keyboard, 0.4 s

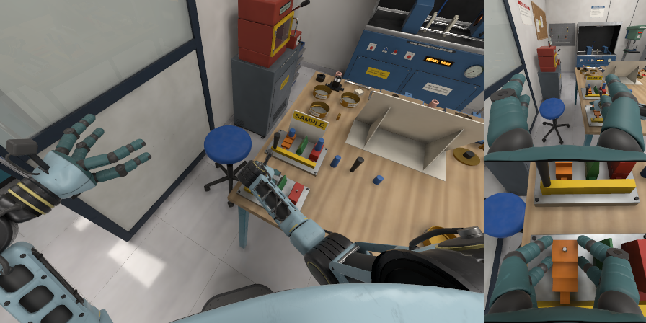R 103 693 448, 34 77 54, 85 -1 -52, 34, tips 19 -25 131, 19 25 131, -19 25 131, -19 -26 132. L -249 299 272, 48 7 87, 88 2 -48, 112, tips 19 66 131, 19 -66 131, -19 -66 131, -19 66 131. Base. Camera 749, 0 81 59, 100 0 0

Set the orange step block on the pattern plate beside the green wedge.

R> f8 x1 ring 0 1 0
